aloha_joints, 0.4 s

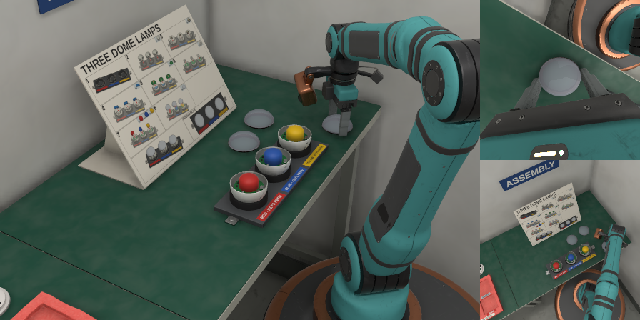R joints 30 -24 136 0 68 -90, 343 -165 816, 0 0 -100, -86 50 0, 77. Camera -503 890 1612, 63 -54 -57, -65 -76 0
[0.531, -0.420, 2.371, 0.002, 1.186, -1.573, 0.70]

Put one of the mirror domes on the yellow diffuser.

[0.529, -0.431, 2.343, 0.001, 1.226, -1.571, 0.65]
